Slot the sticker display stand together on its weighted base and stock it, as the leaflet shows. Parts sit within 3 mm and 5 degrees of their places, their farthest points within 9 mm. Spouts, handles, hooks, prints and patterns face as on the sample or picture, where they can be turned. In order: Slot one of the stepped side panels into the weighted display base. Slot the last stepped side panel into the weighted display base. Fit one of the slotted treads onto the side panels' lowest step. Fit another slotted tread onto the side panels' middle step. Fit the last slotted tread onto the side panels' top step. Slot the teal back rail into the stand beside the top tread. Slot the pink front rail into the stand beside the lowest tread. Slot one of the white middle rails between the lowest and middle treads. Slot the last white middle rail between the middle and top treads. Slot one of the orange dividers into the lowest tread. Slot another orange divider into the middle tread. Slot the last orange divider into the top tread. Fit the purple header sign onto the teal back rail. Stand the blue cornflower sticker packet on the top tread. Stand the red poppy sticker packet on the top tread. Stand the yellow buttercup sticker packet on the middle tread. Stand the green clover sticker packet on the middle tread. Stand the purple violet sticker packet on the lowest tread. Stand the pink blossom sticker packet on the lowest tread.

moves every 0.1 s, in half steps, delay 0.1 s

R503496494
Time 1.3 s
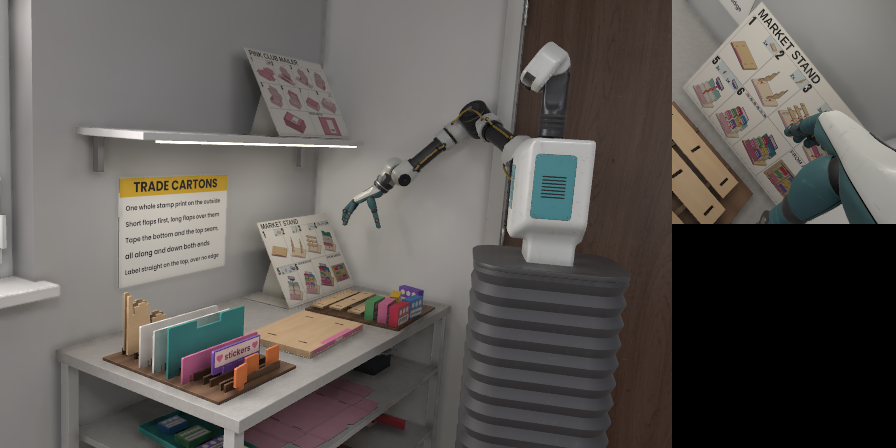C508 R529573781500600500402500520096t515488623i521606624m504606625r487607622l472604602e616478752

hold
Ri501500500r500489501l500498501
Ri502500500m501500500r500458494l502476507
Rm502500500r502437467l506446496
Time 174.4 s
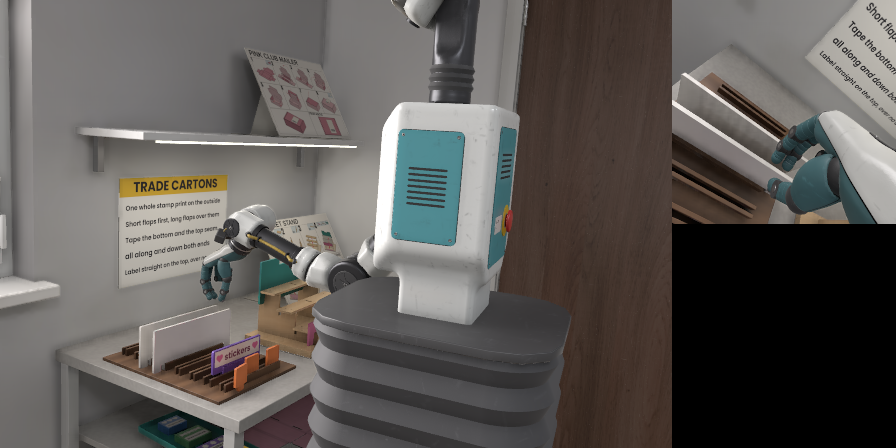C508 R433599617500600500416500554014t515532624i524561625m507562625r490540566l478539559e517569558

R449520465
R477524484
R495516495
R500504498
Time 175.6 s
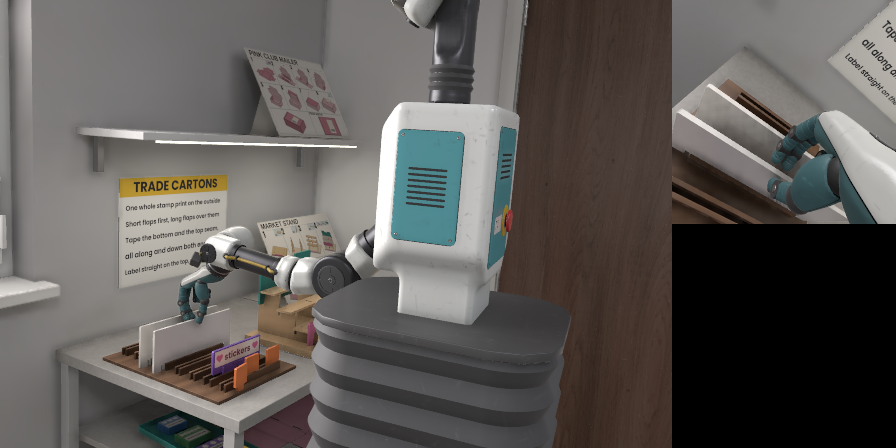C508 R423612611499600501416499554014t515532624i524561625m507562625r490540566l478539559e509566552

hold
R500500498
hold
Rt500505500i500497500m500495500
hold
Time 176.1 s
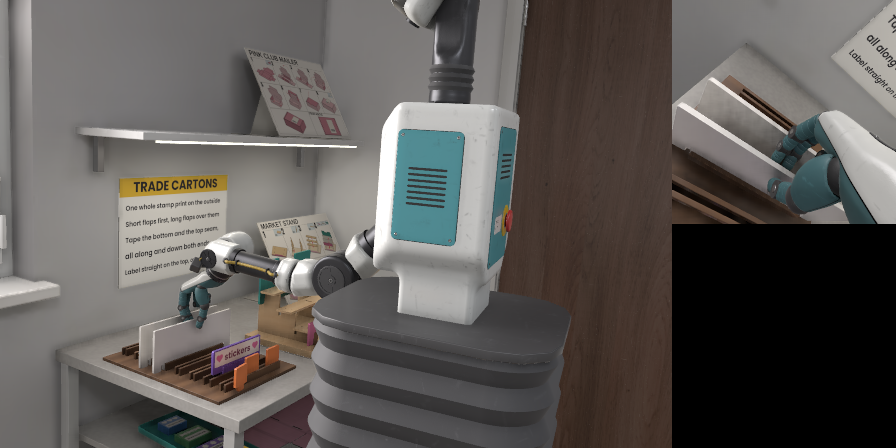C508 R423614612499600501416499554014t515532624i524561625m507561625r490540566l478539559e509566552

Rt500505500i500496501m500495500
Rt500505500i500496500m500495500
Rt500505500i500495500m500495500
Rt500500499i500494500m499500500
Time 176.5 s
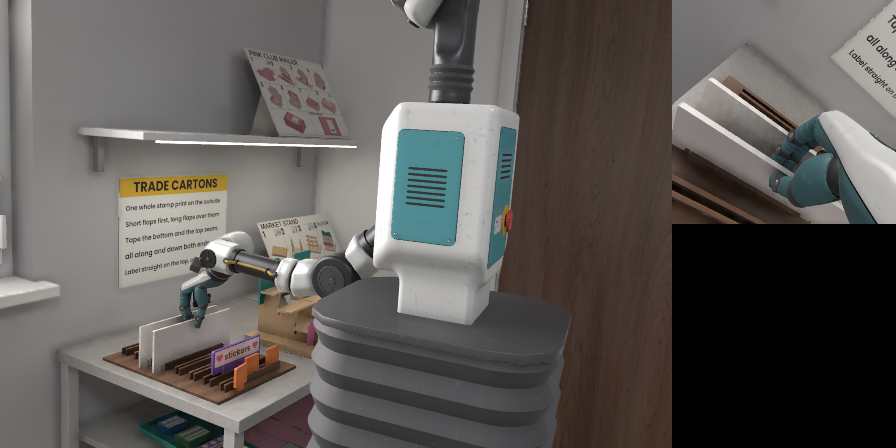C508 R423614612499600501416499554004t515537625i524556625m507556626r490540566l478539559e509566552

Rt500504499i500499500m499498499
Rt501511497i499498499m499495498r500500499l500500499
Rt501518494i498495497m500492496r500500497l501500497
Rt502521492i498492496m500490495
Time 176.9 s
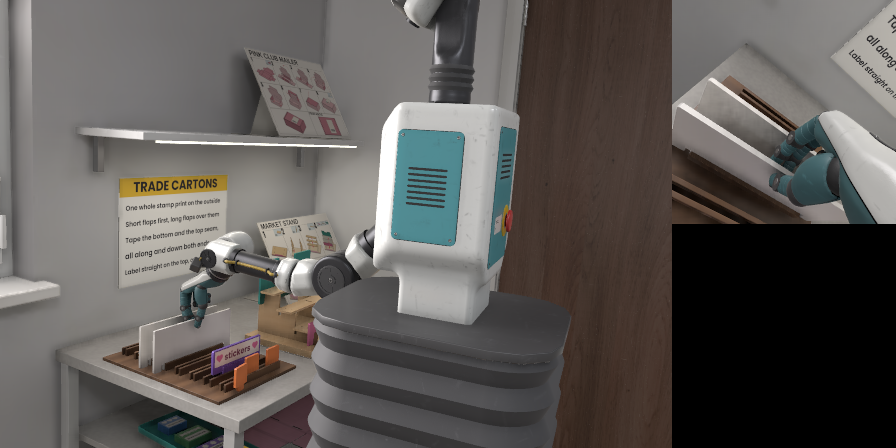C508 R423614612499600501416499554002t515538625i524555626m506555626r490540565l478539559e509566552

Rt502519493r500500497l501501497
Rr500500497
Rl501501498
Rr500500497l500500498
hold
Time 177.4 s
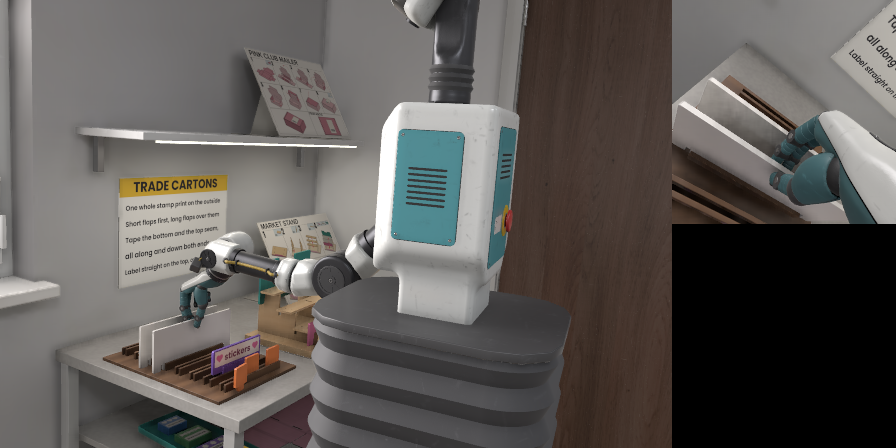C508 R423614612499600501416499554001t515539625i524555625m507555626r490540560l479540554e509566552

Rm498490495r500501497l500500498
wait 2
R503492496r499501498l500501499
R503484496
R500474498
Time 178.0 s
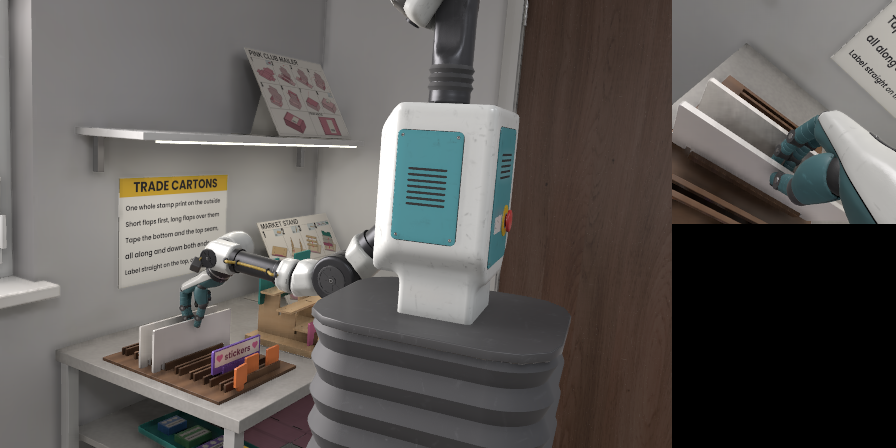C508 R423614611499600501416499554001t515539625i524555625m506555626r490542557l479541552e509566552

R500464498
R500460498
R503462496
R503472496r500501499l500501499
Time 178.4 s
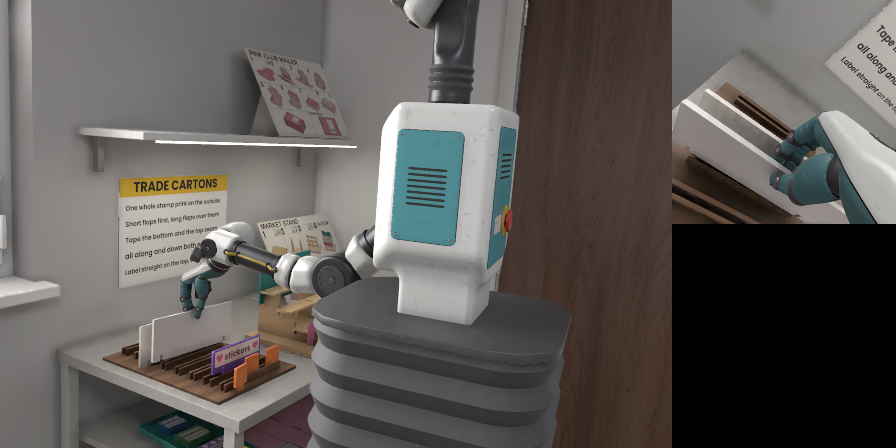C508 R423607612499600501416499554001t515539625i524555625m506555626r490542556l478541551e509566552

hold
R500494498
hold
hold
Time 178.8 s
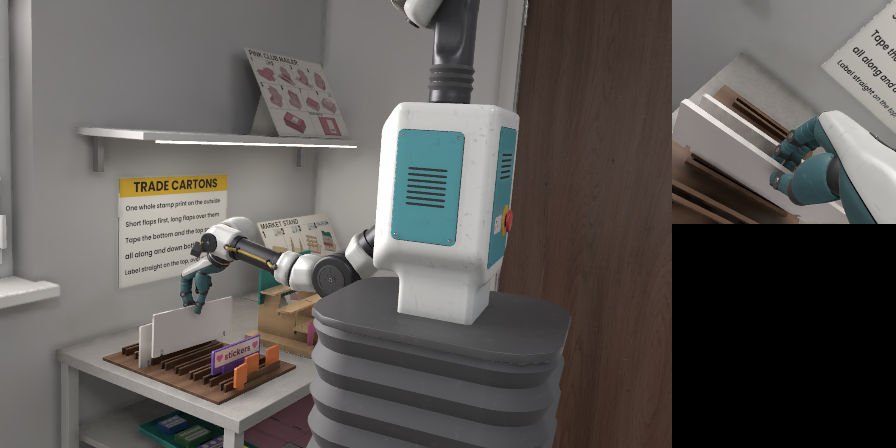C508 R424605611499600501416499555001t515539625i524555625m506555626r490543555l478542551e509566552

R501478496
R501460496
R500438498
R501428496
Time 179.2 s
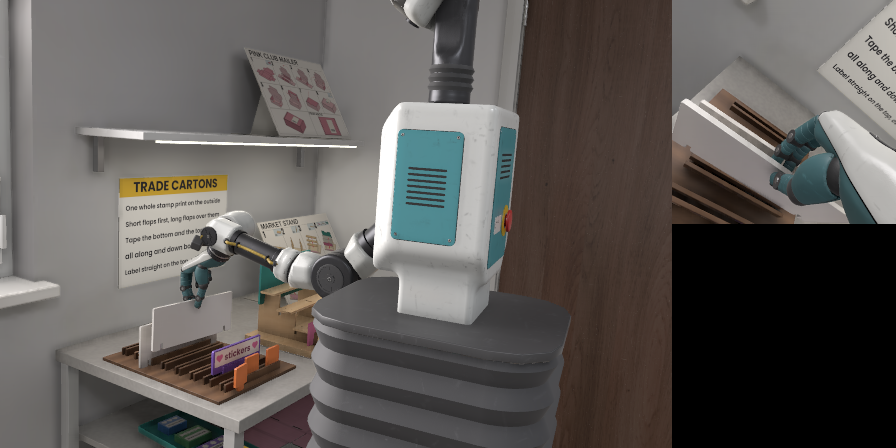C508 R423601611499600501416499555001t515539625i524555625m506555626r490543555l478542551e509565552

R500418498
R501420496
R502418498
R503418496
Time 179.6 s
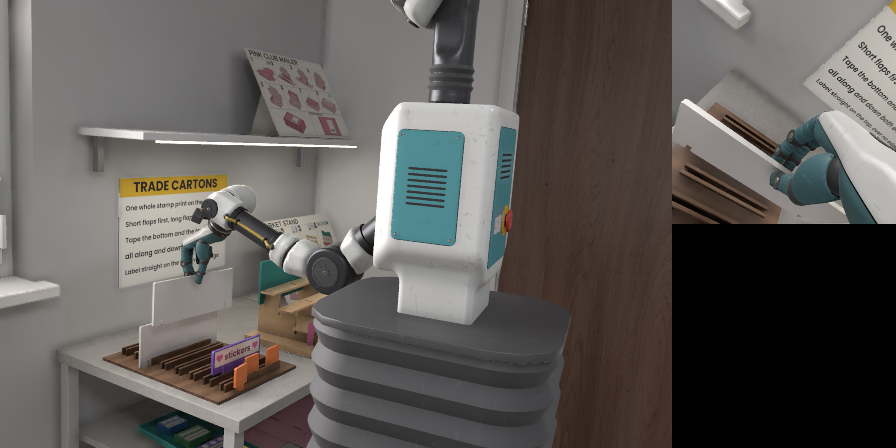C508 R423585611499600501416499554001t515539625i524555625m506555626r490543555l478542550e506563554

R504418499
R509416504
R526416515
R544420526
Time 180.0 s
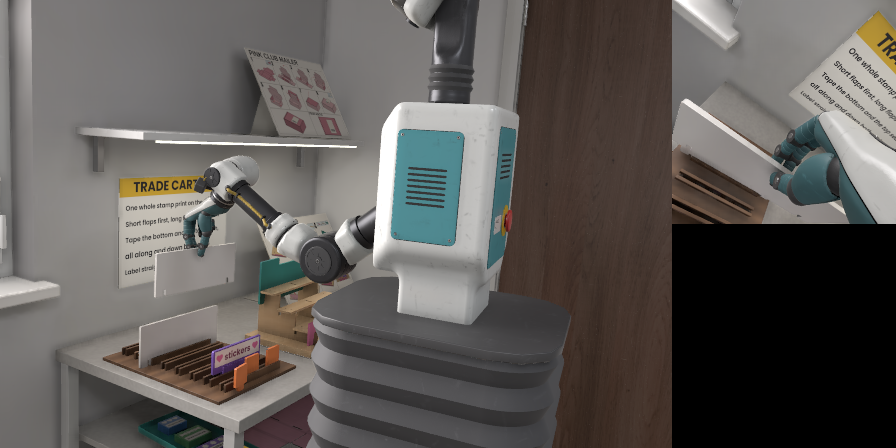C508 R425568612499600501416499554001t515539625i524555625m506555626r490543555l478542550e502558557

R566428542500498500500
R578438551
R587452558500498500500
R591468559500496498500
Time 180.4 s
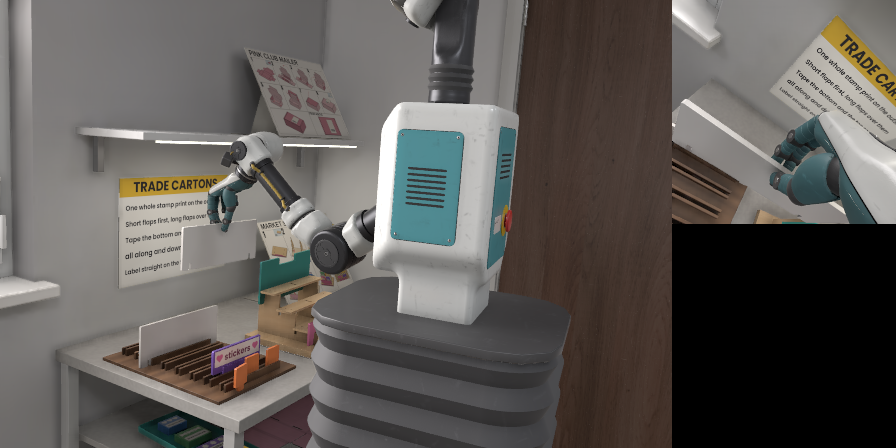C508 R439555622499600501416498554001t515539625i524555625m506555626r490543555l478542550e507555568

R593492561
R593514561500496500500
R591534559
R587546556502498500500
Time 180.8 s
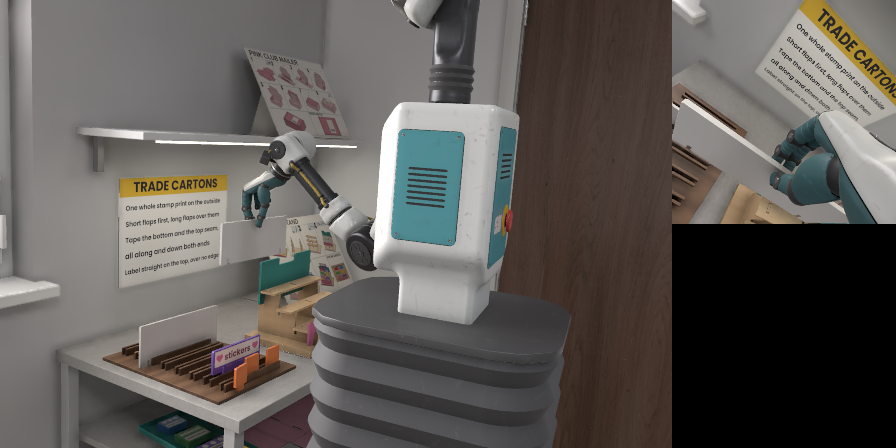C508 R458555636499600501414499551001t515539625i524555625m506555626r490543555l478542550e527555583

R584552554502498500500
R582554553500498500500
R582552555500498500500
R583554556
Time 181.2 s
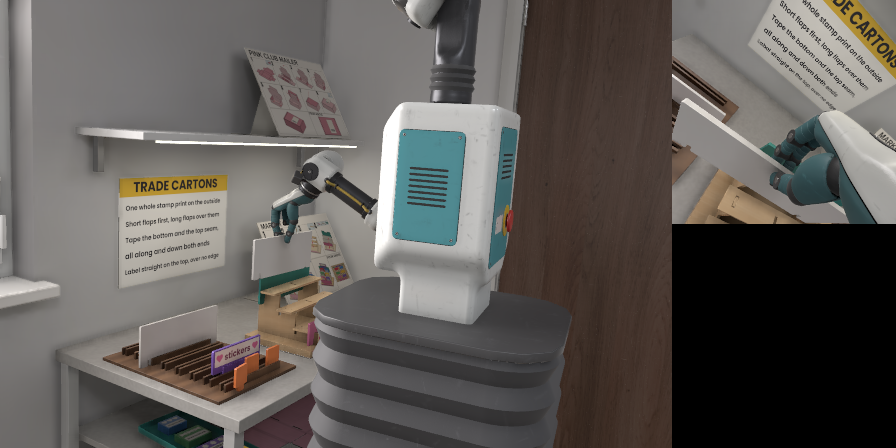C508 R475567648500600502413499550001t515539625i524555625m506555626r490543555l478542550e553552593

R583554556502498500500
R583554556502496500500
R582554553
R572558550
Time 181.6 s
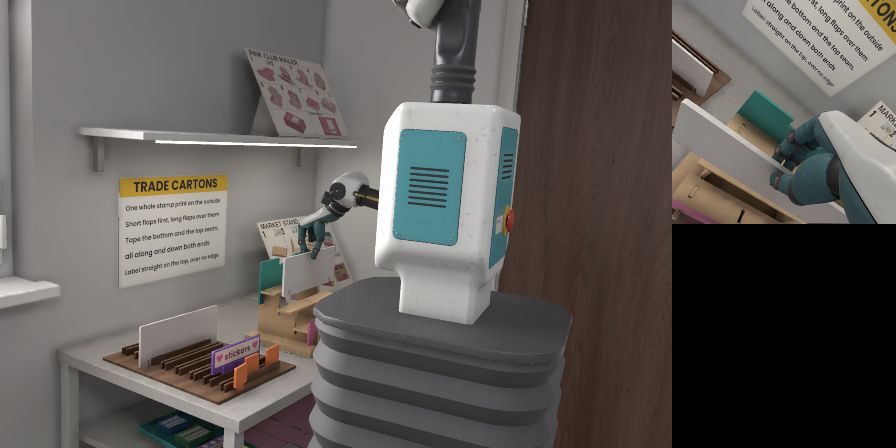C508 R492579660500600502412499548001t515539625i524555625m506555626r490543555l478542550e574541597

R542568536
R509572518
R486562508500498500500
R481540505
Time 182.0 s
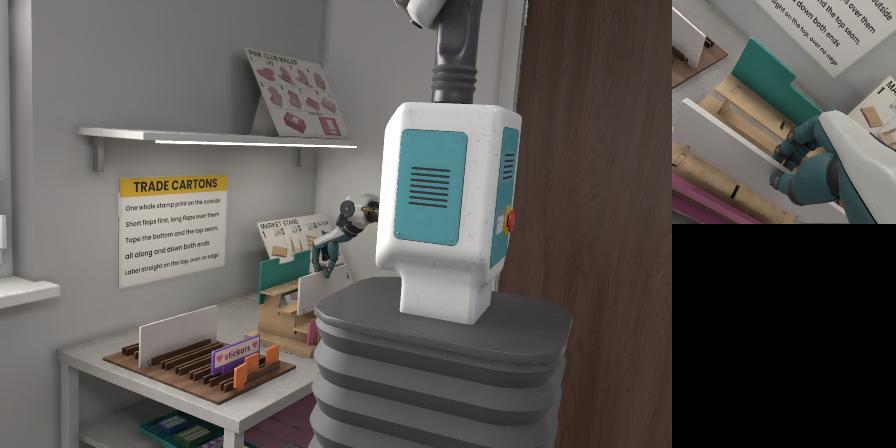C508 R500592667499600502412498548001t515539625i524555625m506555626r490543555l478542550e576542596

R487518502
hold
hold
hold
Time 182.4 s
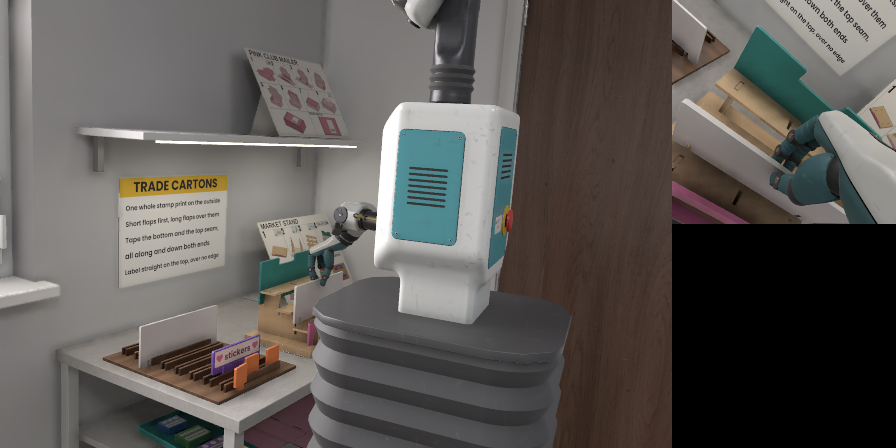C508 R497598669499600502412499547001t515539625i524555625m506555626r490543555l478542550e570548594

R499496496
R499496496502500500500
R499500496505500505500
R499502496508498510500
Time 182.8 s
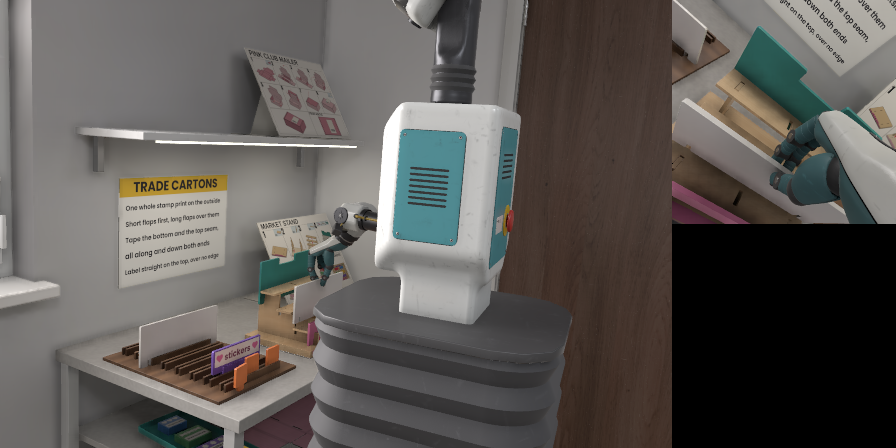C508 R497598668499600503412498547001t515539625i524555625m506555626r490543555l478542550e570548594

R496504497
R496502499
R496504499
R496506497
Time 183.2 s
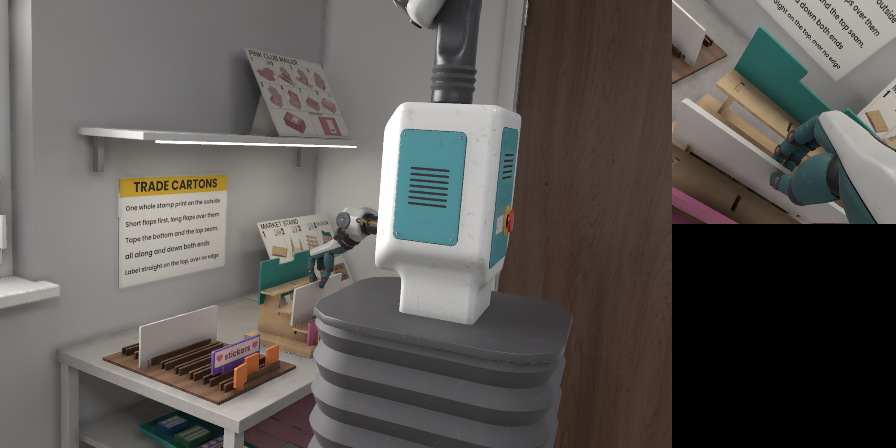C508 R497600669495600506412493546001t515539625i524555625m506555626r490543555l478542550e572548594

R496508497498500498500
R496510499497500495500
R496512499497500493500
R496514497
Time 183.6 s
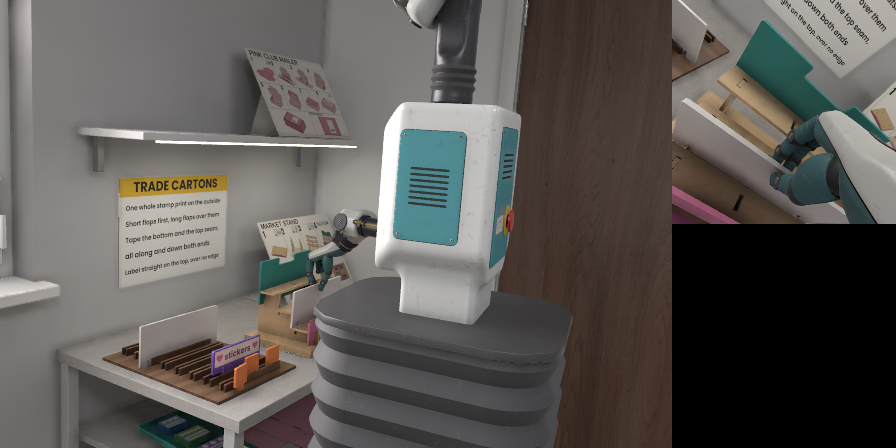C508 R496602669497600504412495546001t515539625i524555625m506555626r490543555l478542550e569550593

R498514498
R501514496
R503514496500500498500
R503512496
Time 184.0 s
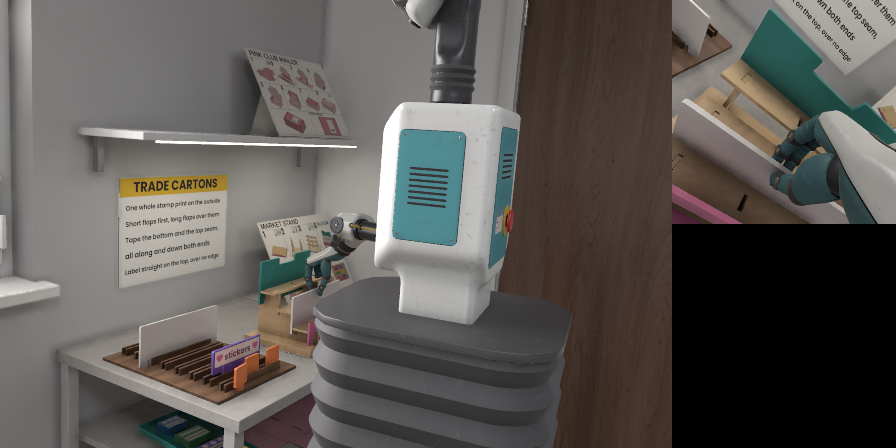C508 R496606669498600504411497546001t515539625i524555625m506555626r490543555l478542550e566552592

R500506498
hold
hold
R497504495501500496500t502521492i497490496m499489494
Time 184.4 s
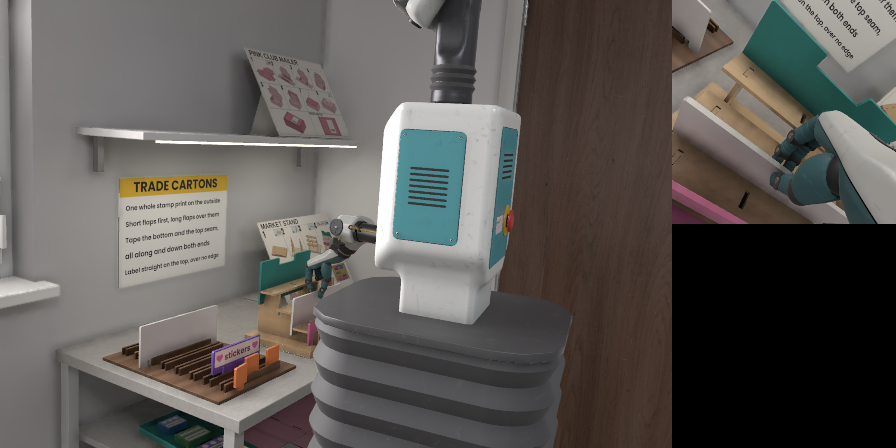C508 R496607669499600504411497546001t515539625i524555625m506555626r490543555l478542550e564553592

R495510495501500494500t502524490i497488495m499487493
R495516495
R497518495500500498500
R499520496t503525489
